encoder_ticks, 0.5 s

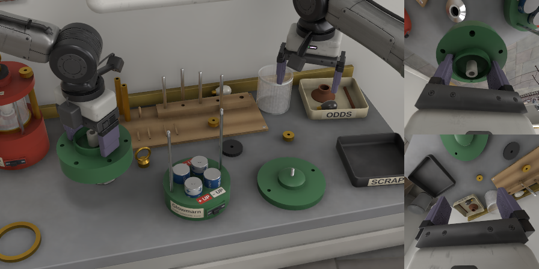R joints -21 23 -16 124 15 -96 54, 241 -240 190, 0 0 -100, 48 88 0, 94. L joints 44 44 -118 125 24 -70 -123, 179 182 169, 0 0 -100, -72 -69 0, 69. Torso joints 644. Base. Camera -558 140 786, 74 -16 -65, -21 -98 0
1806,2309,1868,3457,2214,956,2662,94,2553,2549,709,3469,2323,1248,645,69,644,0,0,2048

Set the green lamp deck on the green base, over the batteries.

1805,2309,1869,3457,2214,956,2662,94,2571,2388,861,3556,2475,1007,901,63,644,0,0,2048
